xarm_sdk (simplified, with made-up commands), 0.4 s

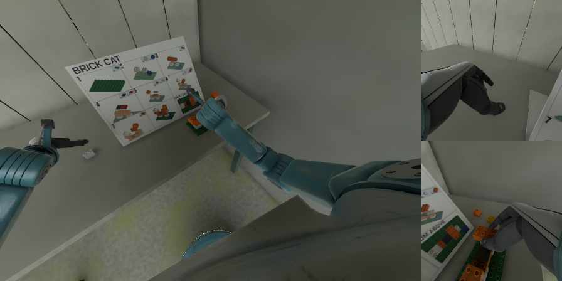R 606 -221 79, 66 17 -73, 25 -97 1, 15, tips 15 25 124, 15 65 125, 7 45 63. L 630 271 97, 59 -37 -72, -51 -86 2, 34, tips 15 -13 124, 15 -80 125, 7 -44 74. Base. Camera 184 -31 486, 53 -25 -81, -43 -90 0
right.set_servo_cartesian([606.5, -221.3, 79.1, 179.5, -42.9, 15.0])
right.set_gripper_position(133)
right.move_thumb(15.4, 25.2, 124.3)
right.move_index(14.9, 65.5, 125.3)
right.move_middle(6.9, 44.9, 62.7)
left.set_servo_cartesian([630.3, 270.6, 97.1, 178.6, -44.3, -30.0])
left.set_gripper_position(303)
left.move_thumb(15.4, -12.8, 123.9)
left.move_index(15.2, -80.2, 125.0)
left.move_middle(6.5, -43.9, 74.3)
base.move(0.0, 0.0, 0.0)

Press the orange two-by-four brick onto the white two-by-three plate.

right.set_servo_cartesian([605.1, -219.7, 69.6, 179.6, -42.1, 15.6])
right.set_gripper_position(4)
right.move_thumb(16.3, 49.1, 117.3)
right.move_index(19.0, 43.1, 117.0)
right.move_middle(6.9, 44.4, 62.9)
left.set_servo_cartesian([630.6, 270.6, 97.1, 178.6, -44.3, -30.0])
left.set_gripper_position(304)
left.move_thumb(16.0, -12.4, 123.5)
left.move_index(15.2, -80.9, 125.0)
left.move_middle(6.6, -43.5, 73.9)
base.move(0.1, 0.1, 0.0)
